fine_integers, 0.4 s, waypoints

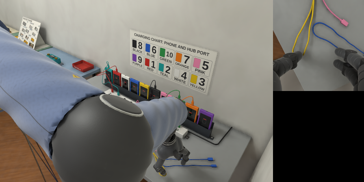R 540 -655 915, 22 -6 -97, 94 -23 23, 73, tips 0 -49 177, 15 47 178, -15 47 178. Base. Camera 39 -950 1661, 58 61 -54, 73 -69 1
53991,-65524,91500,23252,18170,2055,7332,0,-4883,17696,1517,4689,17813,-1517,4710,17781,0,0,0

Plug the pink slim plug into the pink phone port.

54050,-65507,91057,23251,18182,2041,7267,0,-4867,17693,1517,4680,17821,-1517,4698,17833,-1,1,1
